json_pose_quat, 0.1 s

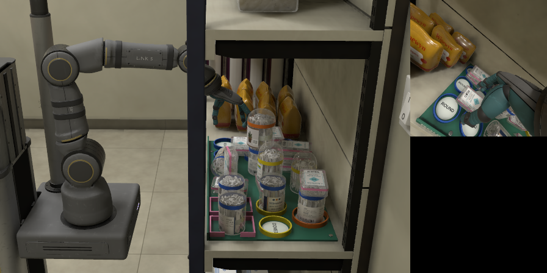R 441 99 86, 1 15 -99, 100 -5 0, 65, tips 13 1 104, 17 79 107, 3 78 105. Base. Camera 399 -1247 631, -2 92 -40, 100 2 0
{"arm": {"position": [0.441, 0.099, 0.086], "rotation": [0.053, -0.721, -0.689, -0.054], "gripper": 0.065, "thumb": [0.013, 0.001, 0.104], "index": [0.017, 0.079, 0.107], "middle": [0.003, 0.078, 0.105]}, "base": [0.000, 0.000, 0.000]}

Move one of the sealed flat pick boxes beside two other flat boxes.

{"arm": {"position": [0.470, 0.075, 0.059], "rotation": [0.058, -0.722, -0.687, -0.062], "gripper": 0.063, "thumb": [0.013, 0.003, 0.105], "index": [0.018, 0.085, 0.106], "middle": [0.003, 0.077, 0.105]}}
